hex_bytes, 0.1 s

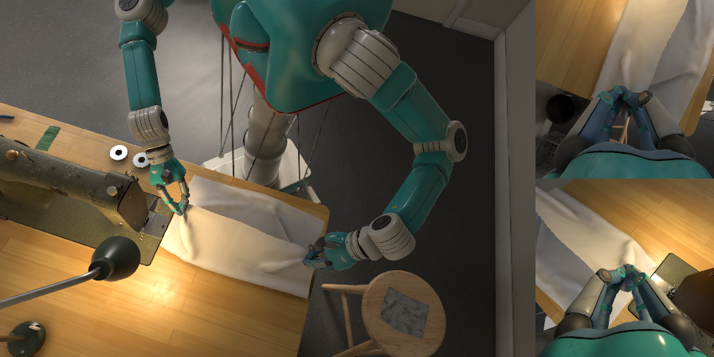R -139 784 287, 31 66 -68, -83 54 15, 0, tips 0 -2 123, 5 0 127, 0 5 123, -7 0 122. L 170 784 172, -59 80 -4, -62 -42 66, 0, tips 0 0 121, 5 0 125, 0 -7 122, -7 0 122. Camera 1643, 8 90 43, 100 -9 0

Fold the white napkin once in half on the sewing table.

75782F7FE79979A7F4FF380080080080080080080080080080080080074782082C81780D7E8FFF800800800800800800800800800800800800
